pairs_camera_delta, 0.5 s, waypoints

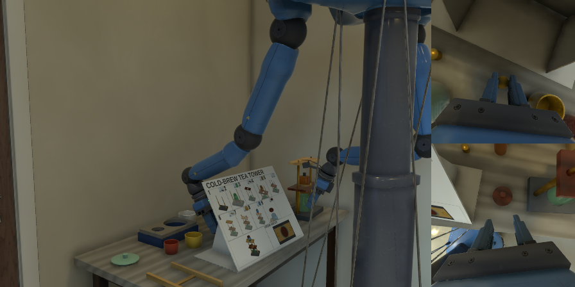R 390 241 1578, -34 86 39, 36 -26 89, 44. L 2 327 1486, 44 89 -12, -44 10 -89, 25. Base. Camera 531, 0 -99 -11

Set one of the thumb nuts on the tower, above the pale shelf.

R: position x=+0 y=+0 z=+0 | L: position x=+8 y=-89 z=+68 rotation rx=+6.8 ry=-26.2 rz=+6.9 grip=-11 | base forward=+0 left=+0 turn_left=+0.0
